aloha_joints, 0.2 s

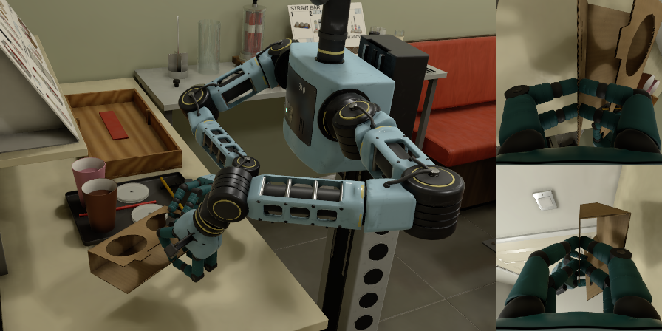R joints 64 6 -104 107 -33 -67 -75, 427 200 175, 77 64 0, -8 9 -99, 0, tips 19 -5 130, 19 6 130, -19 5 130, -19 -6 130. L joints 65 93 -69 118 -75 58 -30, 448 322 152, 34 -41 -85, 54 -65 53, 0, tips 19 6 107, 19 -6 108, -19 -6 108, -19 6 107. Torso joints 687. Base. Camera 544 1107 769, -24 -85 -47, -97 24 5
[1.141, 1.628, -1.201, 2.055, -1.306, 1.013, -0.531, 0.00, 0.019, 0.006, 0.107, 0.019, -0.006, 0.108, -0.019, -0.006, 0.108, -0.019, 0.006, 0.107, 1.116, 0.104, -1.819, 1.862, -0.584, -1.161, -1.306, 0.00, 0.019, -0.005, 0.130, 0.019, 0.006, 0.130, -0.019, 0.005, 0.130, -0.019, -0.006, 0.130, 0.687, 0.000, 0.000, 0.000]

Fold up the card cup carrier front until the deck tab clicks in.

[1.191, 1.462, -1.143, 2.013, -1.471, 1.296, -0.348, 0.00, 0.019, -0.005, 0.098, 0.019, 0.011, 0.089, -0.019, 0.011, 0.090, -0.019, -0.010, 0.094, 1.138, 0.094, -1.846, 1.852, -0.582, -1.173, -1.371, 0.00, 0.019, 0.017, 0.116, 0.019, -0.032, 0.097, -0.019, -0.031, 0.099, -0.019, 0.031, 0.098, 0.687, 0.000, 0.000, 0.000]
